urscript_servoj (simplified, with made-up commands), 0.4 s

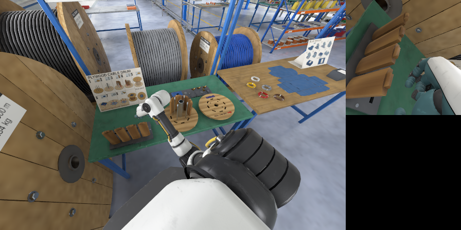R joints 13 7 115 26 -90 -51, 483 -212 984, 26 -18 -95, 58 81 0, 21, tips 16 21 106, 17 72 107, 6 44 74, -10 41 66, -22 40 59. Torso joints 450. Base. Head -41 51. Camera 49 -53 1546, 47 -41 -78, -66 -76 0
servoj([0.2200, 0.1231, 2.0127, 0.4608, -1.5789, -0.8882])
rq_move(198)
set_thumb([0.016, 0.021, 0.106])
set_index([0.017, 0.072, 0.107])
set_middle([0.006, 0.044, 0.074])
set_ring([-0.010, 0.041, 0.066])
set_little([-0.022, 0.040, 0.059])
set_torso([0.450])
set_base([0.000, 0.000, 0.0000])
set_head([-0.7143, 0.8907])

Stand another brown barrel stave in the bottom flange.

servoj([0.2419, 0.0560, 1.9338, 0.5027, -1.5848, -1.1041])
rq_move(197)
set_thumb([0.016, 0.022, 0.106])
set_little([-0.021, 0.039, 0.059])
set_base([0.000, 0.000, -0.0001])
